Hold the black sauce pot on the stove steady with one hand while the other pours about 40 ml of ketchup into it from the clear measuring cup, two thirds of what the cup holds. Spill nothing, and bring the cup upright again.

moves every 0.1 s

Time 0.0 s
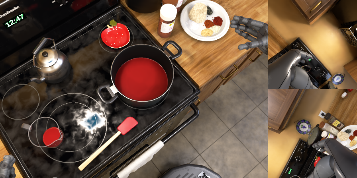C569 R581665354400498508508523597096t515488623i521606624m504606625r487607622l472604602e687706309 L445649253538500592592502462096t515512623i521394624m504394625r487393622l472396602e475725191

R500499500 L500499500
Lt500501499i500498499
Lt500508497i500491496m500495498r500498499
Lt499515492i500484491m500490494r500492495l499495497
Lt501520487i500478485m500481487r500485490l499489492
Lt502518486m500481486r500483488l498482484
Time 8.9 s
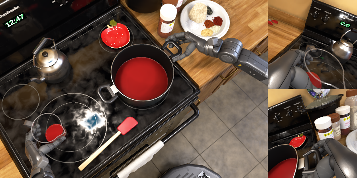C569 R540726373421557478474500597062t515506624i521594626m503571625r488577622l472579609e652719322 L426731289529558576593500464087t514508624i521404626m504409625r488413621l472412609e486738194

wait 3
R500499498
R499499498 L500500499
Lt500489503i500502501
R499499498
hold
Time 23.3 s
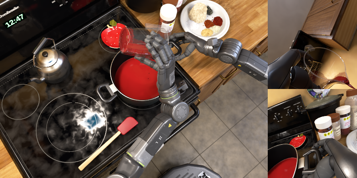C569 R540727373421557479474500597061t514507624i521594625m504571625r488577622l472579609e652719322 L510670344424485563461588474080t515504625i522405626m504413625r488414621l472412609e492705241

L489501495505500481500
L489501495505500480500
L488501495506500480500e508507504
L487501494506500480500e508506503
L487501494506500480500e508506503
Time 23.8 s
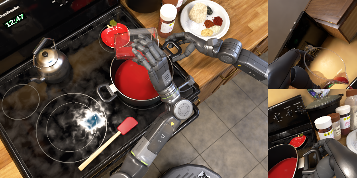C569 R540727373421557478474500597061t514507624i521594625m504571625r488577622l472579609e652719322 L505672343423505563491598482080t515504625i522405626m504413625r488414621l472412609e496709242

L488500494506500480500e509507504
L488501495506500480500e508507504
L489501495506500480500e509506505
L490502495506500479500
L492502496506500480500
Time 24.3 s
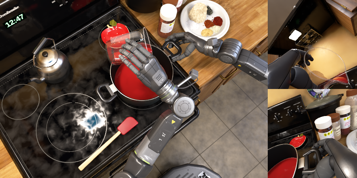C569 R540727373421557478474500597061t514507624i521594625m504571625r488577622l472579609e652719322 L499675341428525565525596491080t515504625i522405626m504413625r488414621l472412609e500713243

L492502496505500480500
L493502496505500480500
L492502495505500480500
L494502496505500484500e507500505
L495501497504499488500e501496503
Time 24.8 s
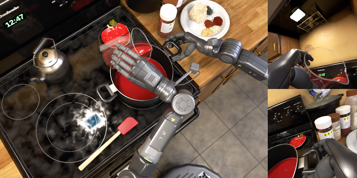C569 R540727373421557479474500597061t514507624i521594625m504571625r488577622l472579609e652719322 L496677340439541568554584498080t515504625i522405626m504412625r488414621l472412609e504715245

L497500497502499493500e499494502
hold
hold
hold
hold
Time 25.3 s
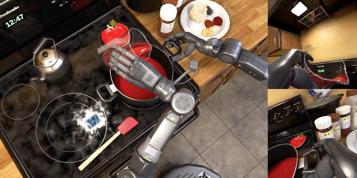C569 R540727373421557479474500597061t514507624i521594625m504571625r488577622l472579609e652719322 L496677340441544568560580500080t515504625i522405626m504412625r488414621l472412609e504714246

hold
hold
hold
hold
hold
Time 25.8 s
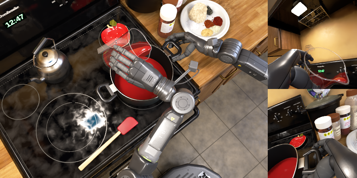C569 R540727373421557479474500597061t514507624i521594625m504571625r488577622l472579609e652719322 L496677340441544568559580500080t515504625i522405626m504412625r488414621l472412609e504714246

hold
hold
hold
hold
hold
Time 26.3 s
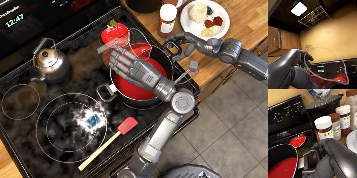C569 R540727373421557479474500597061t514507624i521594625m504571625r488577622l472579609e652719322 L496677340441544568559580500080t515504625i522405626m504412625r488414621l472412609e504714246

hold
Rt502509500i499492501 L494497494501502498500
Rt501503500i500497500m500499500 L487496488501503496500
Rt500499500i500501500m500501500r500501500l500501500 L473494478502505492500
Rt500499500i500501500m500502500r500502500l500502500 L464492471502507489500e474506475
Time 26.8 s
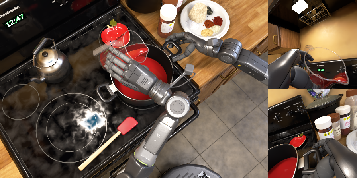C569 R540727373421557478474500597062t514506624i521595625m503571625r488577622l472579609e652719322 L491677337446546570563577498080t515504625i522405626m504413625r488414621l472412609e500715242

Rt500498500i500502500m500503500r500503500l500503500 L455490465502508486500e469506469
R500497498t500498500i500502500m500503500r500503500l500503500 L454489463503508486500e469504467
R502493499t500495500i500505500m500507500r500507500l500507500 L453490463503508486500e472504466
R506487500t501491500i500509499m501520499r500517500l500514497 L454492464503508486500e474503465
R512475502t501487500m502533498r500517500l500516495 L453497464502508485500
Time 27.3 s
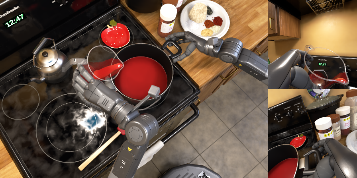C569 R541725373421557478474501597076t514500624i521602625m503581626r488586622l472589609e652718323 L470673321467553578579561491080t515504625i522405626m503412625r488414621l472412609e486717227

R518464503t501487499m502533497r500520500l500514494 L454506464501508484500t501481502i498511501
R525453504m503527495l500510495 L455515466501508483500
R530452503t500497499m500506500 L457523467500507483500
R529450496m499495502 L458527469500507483500e488509461
R524453488500500500500m499490503 L459529470499507484500e490506461
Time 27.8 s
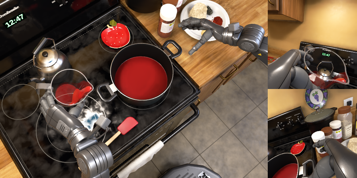C569 R552705374421557479474500597096t515488623i521606624m504613624r488606622l472604602e660709324 L450681306493558581591538481080t515504625i521406626m503413625r488414621l472412609e478722208

R515462485 L461532473499506486500e493506465
R509474488 L465538476497505488500
R504487493 L470545480496505490500
L474547482495505492500
L477547484495504493500
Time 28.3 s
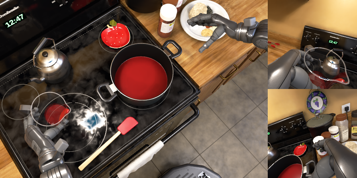C569 R556694370421557479474500597096t515488623i521606624m504607625r488606622l472604602e663704324 L434701295513562578594518470080t515504625i521406626m503413625r488414621l472412609e476725194

L479546484495504493500
L481543486495504494500
L484540488496503495500
L490536492497502497500
L495532495
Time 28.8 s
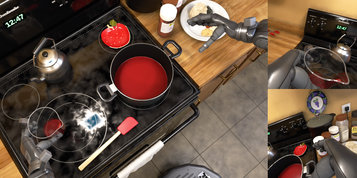C569 R556694370421557479474500597096t515488623i521606624m504607625r488606622l472604602e663704324 L426722289523566572593507464080t515504625i521406626m503413625r488414621l472412609e478729188

L498526498
L500520499
L501512499
L501508499
Lt499481502i500510501
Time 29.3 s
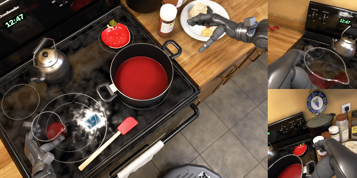C569 R556694370421557479474500597096t515488623i521606624m504607625r488606622l472604602e663704324 L425731289523566572593507464080t515504625i521406626m503413625r488414621l472412609e480732186

hold
hold
hold
hold
L501499501
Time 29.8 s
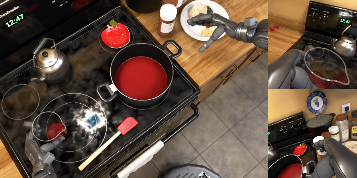C569 R556694370421557479474500597096t515488623i521606624m504607625r488606622l472604602e663704324 L425732289523566572593507464079t514504625i521406626m503413625r488414621l472412609e480732186

hold
hold
L501499499
hold
hold
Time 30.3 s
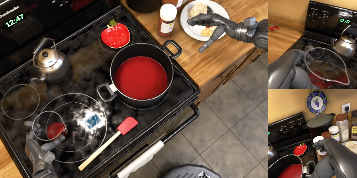C569 R556694370421557479474500597096t515488623i521606624m504607625r488606622l472604602e663704324 L426732289523566572593507464079t514504625i521406626m503413625r488414621l472412609e480732186

Lt501487502i499507501m501506499
Lt500496501i500502500m500502500
Lt500501500i500499500m500499500r500499500l500499500
Lt500501500i500499500m500499500r500498500
Lt500501500i500498500m500498500r500497500l500497500
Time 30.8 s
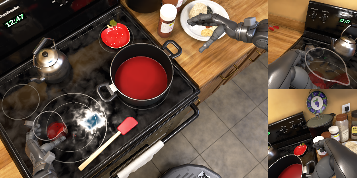C569 R556694370421557479474500597096t515488623i521606624m504607625r488606622l472604602e663704324 L426732289523566572593507464083t514506625i522404626m504412625r488413621l472411609e480732186

Lt500501500i500498500m500497500r500497500
Lt500506498i500496500m500492500r500492500l500493497
Lt501514494i500489497m500481499r500485500l500488495
Lt501517492i500484493m500476495r500478495l500483491
Lt499519489i500481489m500478491r500476492l500482488
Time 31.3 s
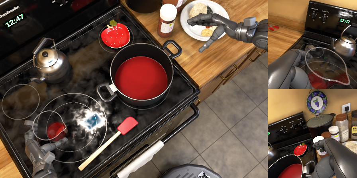C569 R556694370421557479474500597096t515488623i521606624m504607625r488606622l472604602e663704324 L426732289523566572593507464096t515518620i522393623m503394624r488397621l472398603e480732186

Li500485491r500484493l499483487
Lt499507495m501491494r500488494
Lt501501499r500494496
Lt501498501i499498499
L500499498m500499499
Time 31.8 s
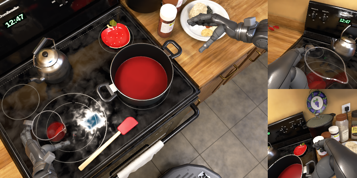C569 R556694370421557479474500597096t515488623i521606624m504607625r488606622l472604602e663704324 L426732289523566572593507464096t515529613i521379614m504378615r488378611l471381591e480732186

L499497495
L497495490
L494490482
L491484475
L490472470
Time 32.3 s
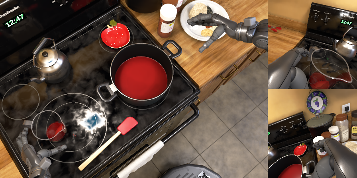C569 R556694370421557479474500597096t515488623i521606624m504607625r488606622l472604602e663704324 L424729284523566572593507464096t515528614i521378614m504378615r488377611l471381590e479731182

L490461470
L490452472
L491448475
L493447480
L495451484
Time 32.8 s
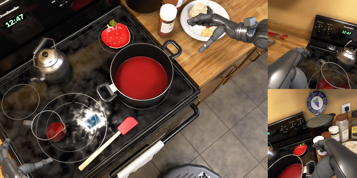C569 R556694370421557479474500597096t515488623i521606624m504607625r488606622l472604602e663705324 L419708271523566572593507464096t515528614i521378614m504378615r488377611l471381590e473721177

L497461489
L499474493
hold
L500494498
hold
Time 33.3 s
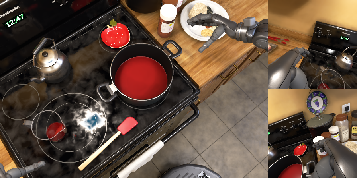C569 R556694370421557479474500597096t515488623i521606624m504607625r488606622l472604602e663705324 L418696268523566572593507464096t515528614i521378614m504378615r488377611l471381590e470715178

hold
hold
hold
hold
hold
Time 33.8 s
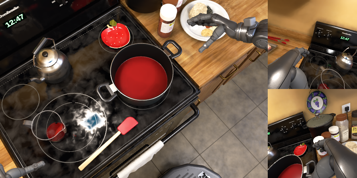C569 R556694370421557479474500597096t515488623i521606624m504607625r488606622l472604602e663704324 L417696268523566572593507464096t515528614i521378614m504378615r488377611l471381590e470715178

hold
hold
hold
hold
hold
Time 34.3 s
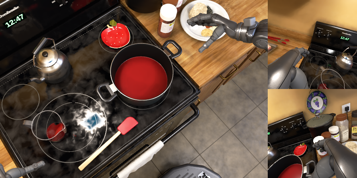C569 R556694370421557479474500597096t515488623i521606624m504607625r488606622l472604602e663704324 L417696268523566572593507464096t515528614i521378614m504378615r488377611l471381590e470715178

hold
hold
hold
hold
hold
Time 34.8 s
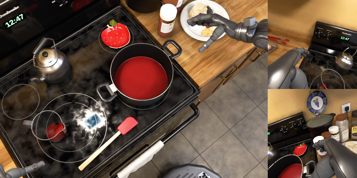C569 R556694370421557479474500597096t515488623i521606624m504607625r488606622l472604602e663705324 L417696268523566572593507464096t515528614i521378614m504378615r488377611l471381590e470715178

hold
hold
hold
hold
hold
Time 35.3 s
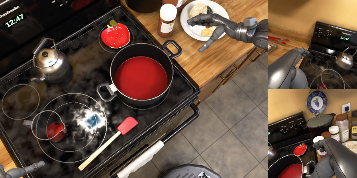C569 R556694370421557479474500597096t515488623i521606624m504607625r488606622l472604602e663704324 L417696268523566572593507464096t515528614i521378614m504378615r488377611l471381590e470715178

hold
hold
hold
hold
hold
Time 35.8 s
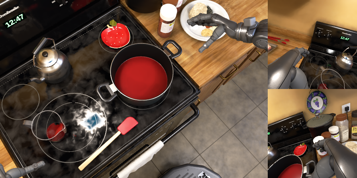C569 R556694370421557479474500597096t515488623i521606624m504607625r488606622l472604602e663704324 L417696268523566572593507464096t515528614i521378614m504378615r488377611l471381590e470715178

hold
hold
hold
hold
hold
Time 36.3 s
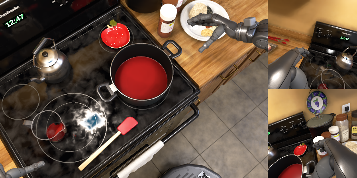C569 R556694370421557479474500597096t515488623i521606624m504607625r488606622l472604602e663704324 L417696268523566572593507464096t515528614i521378614m504378615r488377611l471381590e470715178

hold
hold
hold
hold
hold
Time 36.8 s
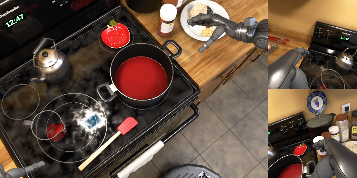C569 R556694370421557479474500597096t515488623i521606624m504607625r488606622l472604602e663704324 L417696268523566572593507464096t515528614i521378614m504378615r488377611l471381590e470715178

hold
hold
hold
hold
hold
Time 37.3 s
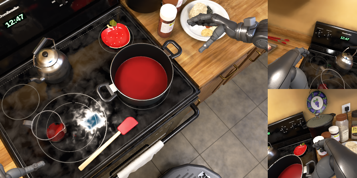C569 R556694370421557479474500597096t515488623i521606624m504607625r488606622l472604602e663704324 L417696268523566572593507464096t515528614i521378614m504378615r488377611l471381590e470715178

done
